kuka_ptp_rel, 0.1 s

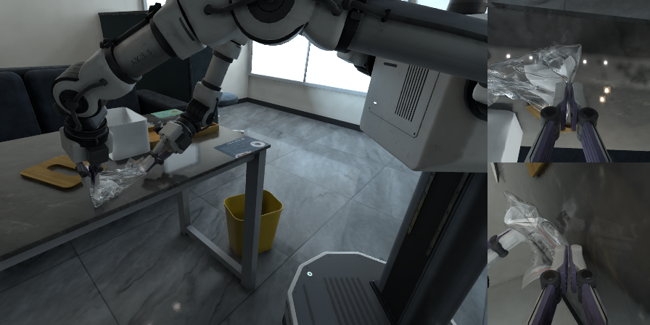R joints 112 -8 89 125 -47 -67, 706 -45 776, 57 65 -50, -32 -38 -87, 2. L joints 108 -11 46 23 -42 135, 785 70 807, 30 -27 -91, 66 75 0, 3. Torso joints 540. Camera 479 547 1096, -3 -89 -45, -100 2 4

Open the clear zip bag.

R: GRIP(0.0)
L: PTP_REL {A1 -0.21, A2 0.12, A3 -0.49, A4 -0.18, A5 -0.29, A6 0.08}
L: GRIP(5.0)
